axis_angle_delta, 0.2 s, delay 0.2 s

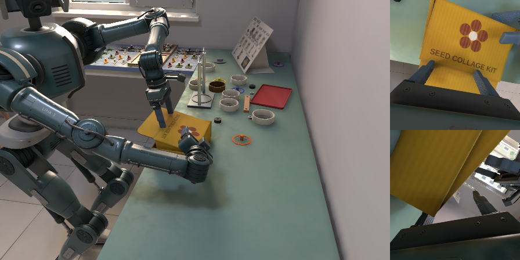R 576 -60 854, -25 95 -18, -67 -3 75, 82. L 454 19 883, 20 1 -98, 3 -100 0, 94. Base. Camera 772 -913 1415, -19 84 -51, 98 22 0

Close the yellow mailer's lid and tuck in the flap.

right position: -0.6 0.0 -0.6; rotation: -0.48 -0.87 0.09 12.2
left position: -0.1 -0.1 0.0; rotation: -0.92 -0.39 -0.04 0.2; gripper: 9.4
base: 0.0 0.0 0.0
